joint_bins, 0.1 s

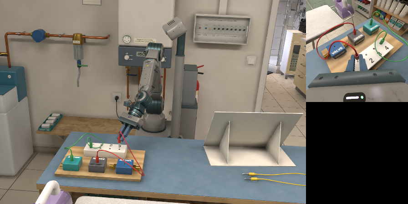R joints -89 11 -5 115 -65 22 83, 192 550 974, 42 61 -67, 83 -56 1, 12. Torso joints 386. Base. Camera -18 1931 1705, 4 -93 -36, -100 -6 4

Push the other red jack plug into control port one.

127 129 127 129 124 127 133 0 128 128 128 128
